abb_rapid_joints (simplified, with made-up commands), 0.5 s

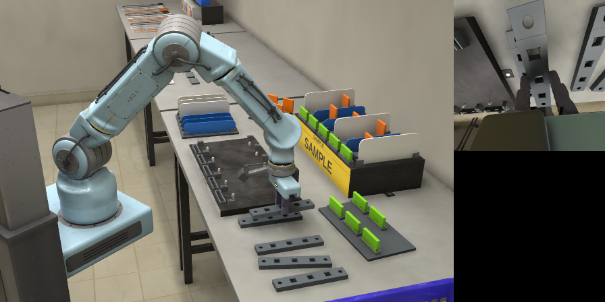R joints 71 38 24 107 -36 47 -15, 352 -400 57, -1 0 -100, -50 -86 0, 29. Torso joints 468. Base. Camera -619 -1114 765, 67 61 -42, 67 -74 -1
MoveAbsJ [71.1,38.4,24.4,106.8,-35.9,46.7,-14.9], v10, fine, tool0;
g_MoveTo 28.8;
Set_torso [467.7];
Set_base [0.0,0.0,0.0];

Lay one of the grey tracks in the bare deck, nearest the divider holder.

MoveAbsJ [55.4,31.8,24.7,113.1,-32.5,46.1,1.4], v300, fine, tool0;
g_MoveTo 1.3;
